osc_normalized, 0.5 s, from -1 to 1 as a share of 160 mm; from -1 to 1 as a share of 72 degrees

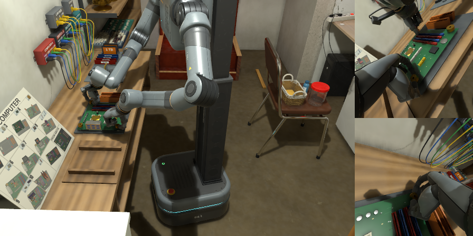R 503 -81 30, 1 -1 -100, 46 -89 1, 8, tips 17 29 107, 25 63 108, 6 44 68, -13 41 61. L 395 152 30, 1 0 -100, -79 61 0, 9, tips 17 -28 107, 25 -63 109, 6 -45 65, -13 -42 57. Base. Camera 365 1248 872, -18 -78 -60, -97 23 0

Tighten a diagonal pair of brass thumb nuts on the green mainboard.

[0.027, -0.005, -0.004, 0.002, 0.006, 0.675, 0.70, -0.002, -0.021, -0.001, 0.001, 0.015, 0.000, 0.000, 0.000, 0.015, 0.001, -0.004, 0.013, -0.015, 0.011, 0.004, 0.001, 0.003, 0.675, 0.71, -0.001, 0.014, 0.002, 0.002, -0.022, 0.001, 0.000, 0.006, 0.030, 0.000, 0.010, 0.032, 0.000, 0.000, 0.001]
